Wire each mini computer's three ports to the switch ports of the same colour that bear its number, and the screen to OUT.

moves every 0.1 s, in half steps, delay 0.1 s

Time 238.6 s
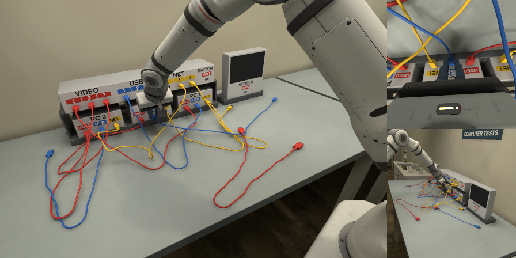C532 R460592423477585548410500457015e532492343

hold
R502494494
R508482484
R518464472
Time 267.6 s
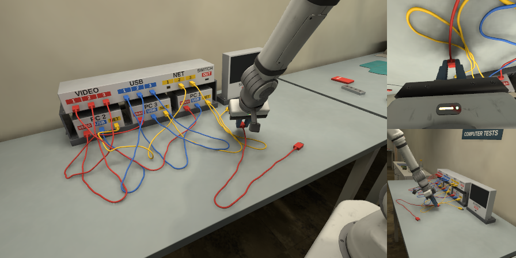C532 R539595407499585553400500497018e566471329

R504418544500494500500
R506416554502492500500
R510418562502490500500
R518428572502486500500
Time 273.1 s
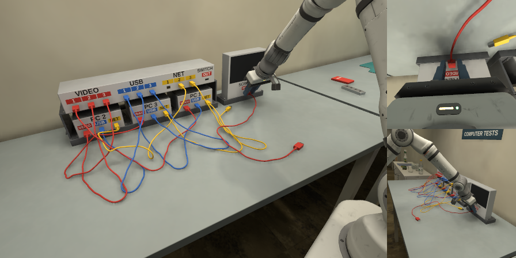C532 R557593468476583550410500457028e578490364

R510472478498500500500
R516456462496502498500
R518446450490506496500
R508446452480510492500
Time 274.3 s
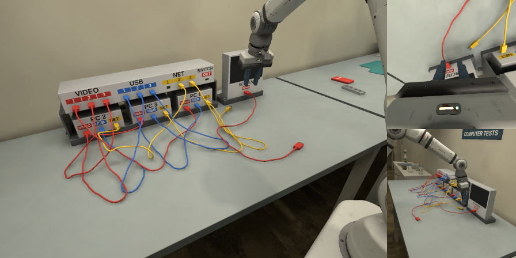C532 R553577450497597523401500488028e572482354

R462500464498540500500
R462502464500540500500
R462504464500540500500
R462508466502540500500
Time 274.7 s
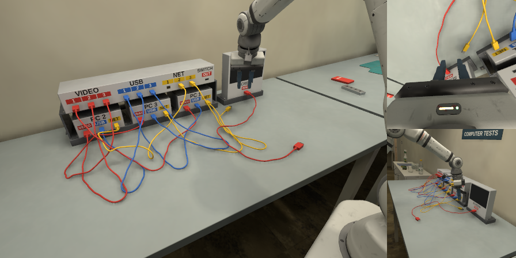C532 R546577443504598521401501516028e568481350

R462516472504540500500
R462530500504532500500
R462542528504520500500
R472542540502510500500
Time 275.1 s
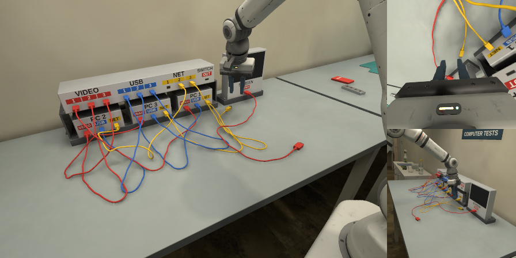C532 R538580439510597522409500541028e563481350

R482530534
R492514518
R498506508
R500502502
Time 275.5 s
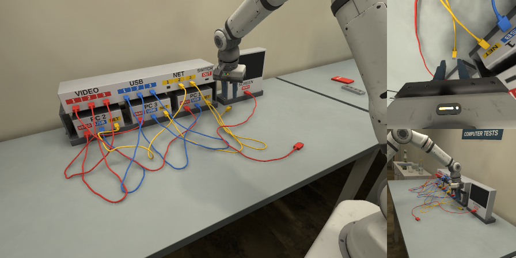C532 R534586445511597522411500545028e559487357

hold
hold
R500508504506498496500
R498518508512498494500
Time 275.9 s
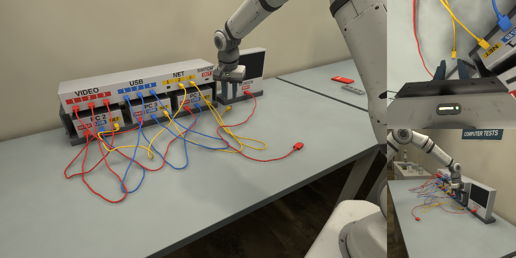C532 R534587446511597522411500545028e559487357

R496534514520496490500
R496544516524496488500
R496548514524494490500
R496546510518496494500
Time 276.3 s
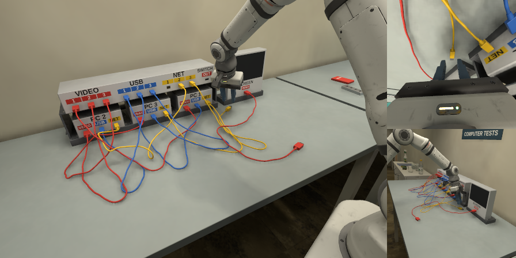C532 R533593448516593534410500543028e557489357

R498540506510498496500
R500532502
R502518500
hold
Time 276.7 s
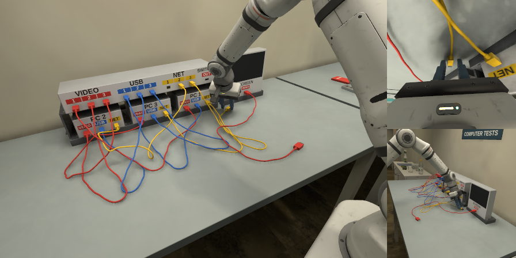C532 R533601450519589541409500541028e554492360

R500498500
R500500500500500500472
hold
hold
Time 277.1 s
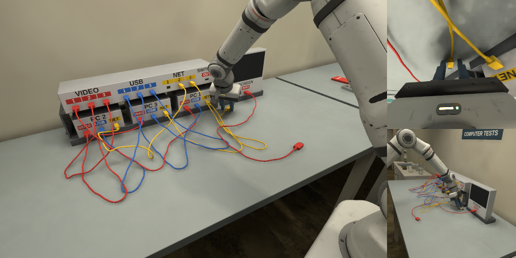C532 R533602450519589541409500541026e554492360

hold
hold
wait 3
R504484492
R508466484
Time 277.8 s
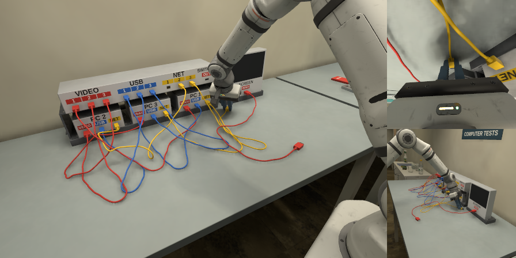C532 R533602450519589541409500541013e554492360

R512442476
R514430472
R514416472
R510406470
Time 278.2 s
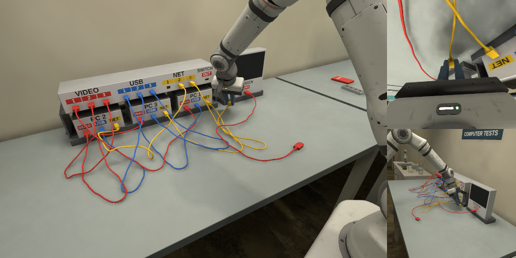C532 R535592446519589542409500541013e557486354

R496404464500492500500
R476410456500482500500
R452430448500472500500
R432454444500464498500
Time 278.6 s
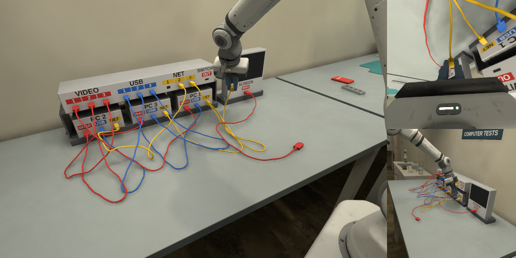C532 R534573438516589543407500536013e562477341

R422474444502460500500
R420484444502458500500
R420490446502460500500
R420496446502460500500
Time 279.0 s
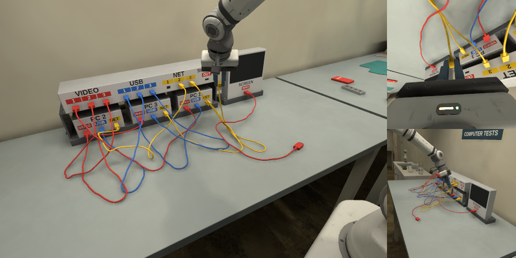C532 R519567427505588547401500510013e562473331

R420498448500460502500
R420498448500458502500
R418498450502458502500
R416500456502460500500
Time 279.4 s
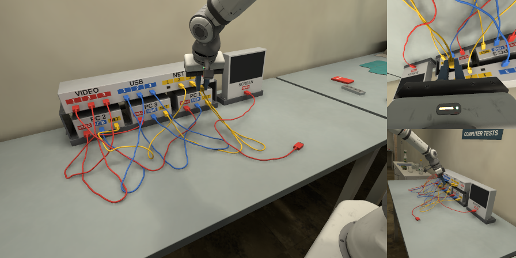C532 R503566417491588547402500482013e561472326

R422506480502466500500
R430514510500474502500
R446518536500486502500
R462514550
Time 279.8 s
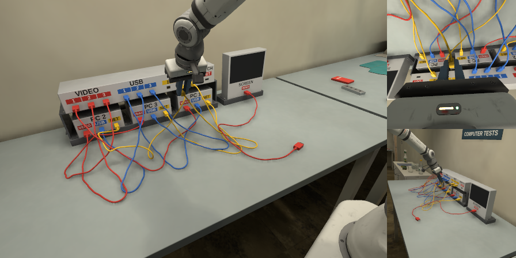C532 R487567413480587545409501459013e556473328

R474508548
R482504538
R490500522
R496500510
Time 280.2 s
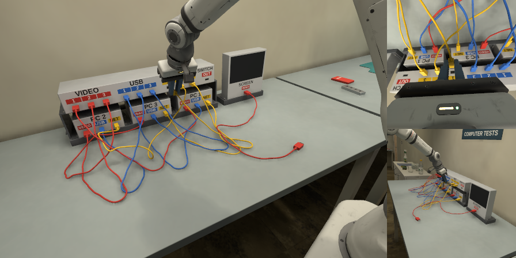C532 R481569422479587544410500457013e550478335

hold
hold
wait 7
R496498508
R492498516
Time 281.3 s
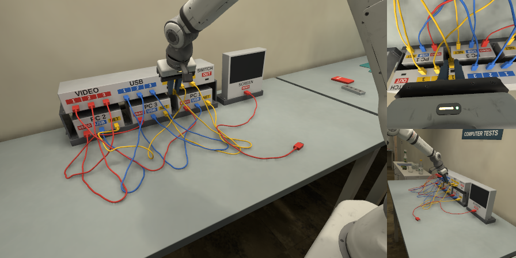C532 R480569424479587545410500457013e550479336

R490500522
R490500522
R492500520
R492500518502500502500
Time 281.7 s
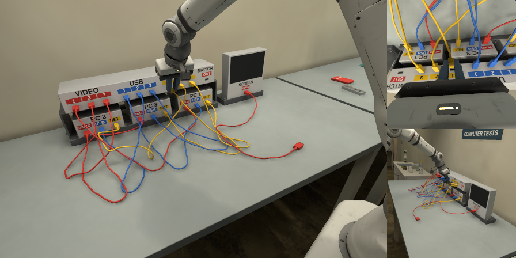C532 R479569427479587544410500457013e548480338

R492502516504500502500
R490502518
R490504522504500502500
R488504524506500504500
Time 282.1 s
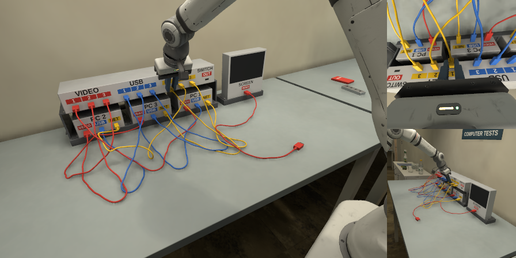C532 R478569430479586545410500457013e547482340

R486506526508500504500
R486506526
R486506528
hold
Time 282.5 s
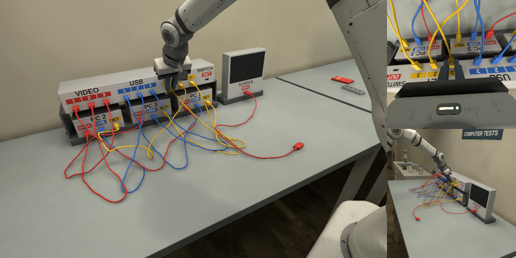C532 R477569431478586546410500457013e546483341

R490504520
R494504512502498502500
R498500506500500500500
R500500498498500500500
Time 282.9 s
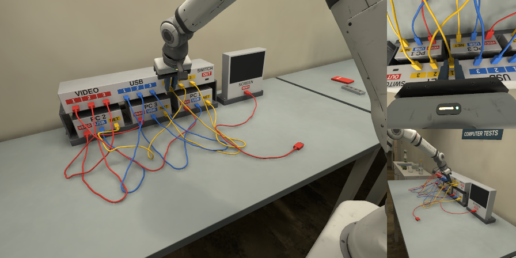C532 R477569431479586546410500457013e546483341

R500500498498500500500
hold
hold
R500500498500500500516
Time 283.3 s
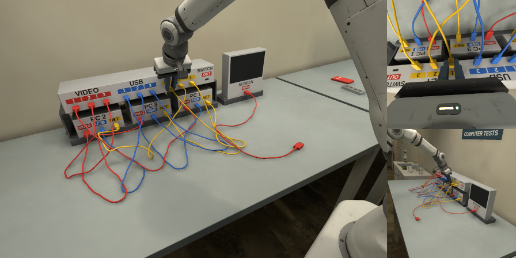C532 R477569431479587545410500457013e546482341

hold
hold
hold
hold
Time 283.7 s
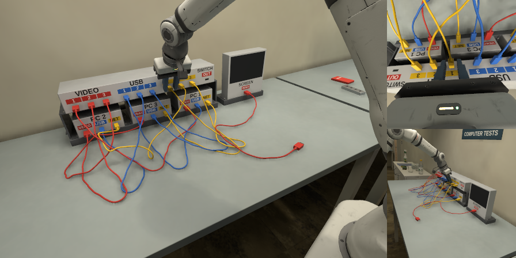C532 R477569431479587545410500457029e546482341

hold
R502496498
R506486490
R512474478
R524460464500502500500
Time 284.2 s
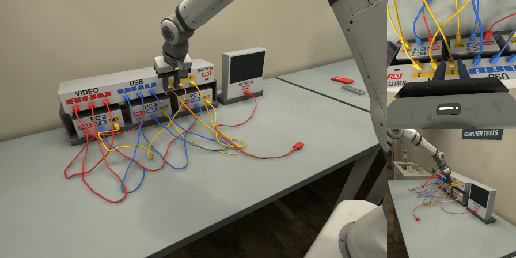C532 R478568429479587545410500457029e547482340

R538454452500508500500
R556462446500518500500
R570480446500528500500
R578502452500536500500
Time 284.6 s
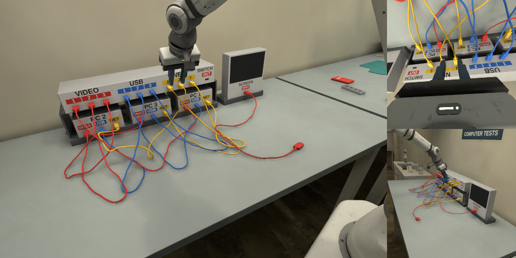C532 R486560420482587547406500465029e554475331

R580514458500538500500
R580520462500540500500
R582522464500540498500
R582522464500540498500
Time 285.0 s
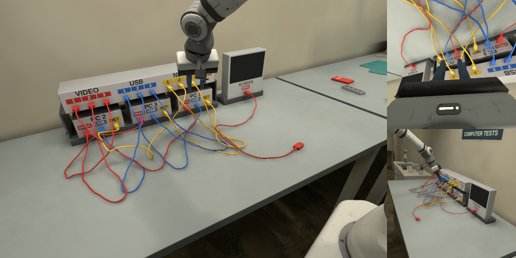C532 R502563411495586550400499491029e561470322

R582522462500540500500
R580520462502542500500
R580520462502542500500
R580522462500540498500
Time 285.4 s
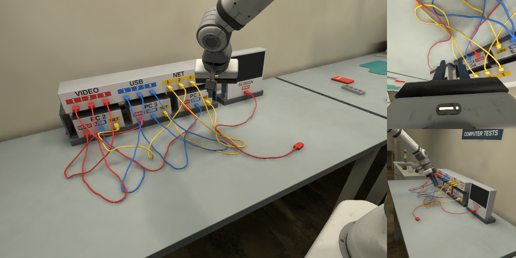C532 R518567403509586550402500519029e567468317

R582522462500540500500
R582522462500540500500
R582522462500540498500
R582522462500540498500
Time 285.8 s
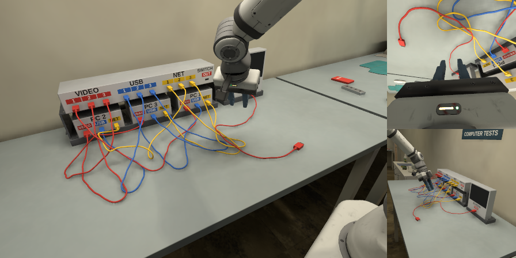C532 R535572395523586546411499545029e571467313

R580522462500542498500
R580522462500540500500
R582522462500540498500
R582522462500540498500
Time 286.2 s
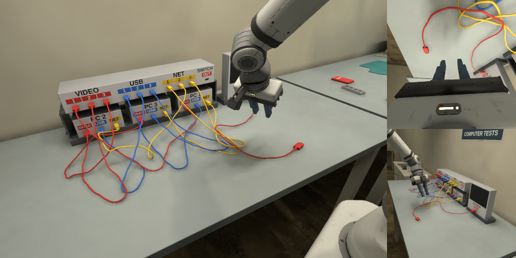C532 R551576387535586538427500568029e574466311

R580524462500540498500
R576534468500536500500
R568542474500532498500
R546544484500520498500
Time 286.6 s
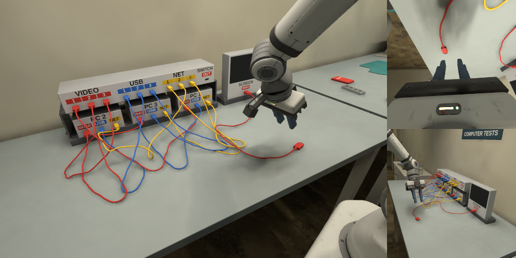C532 R567582380544585528447500585029e577466310

R522540494500510498500
R508524498
R502512500
hold
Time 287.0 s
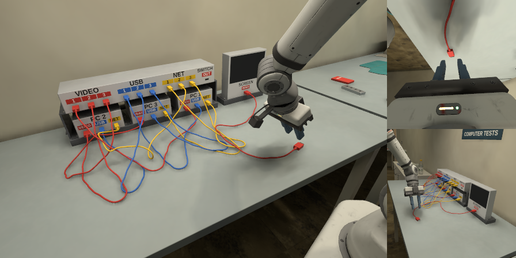C532 R571589378547585524454500589029e574467315

hold
hold
R508508504500504502505
R516520508500510502500
R524532514500514500500
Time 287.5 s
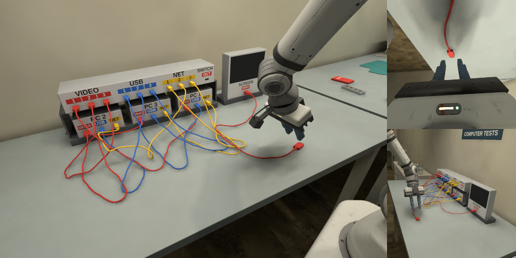C532 R572590379547585524455500589029e574467316

R526538514502516500500
R522538510502512500500
R514536506500508500500
R506532502
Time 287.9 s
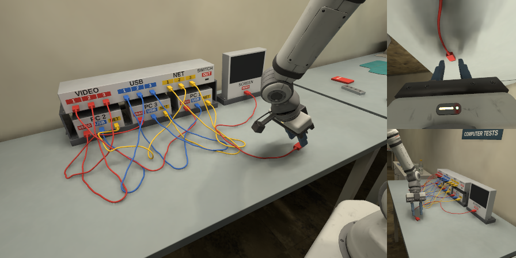C532 R577597381549585520464499593034e571469324

R502526502
R500514500
R500504500
hold
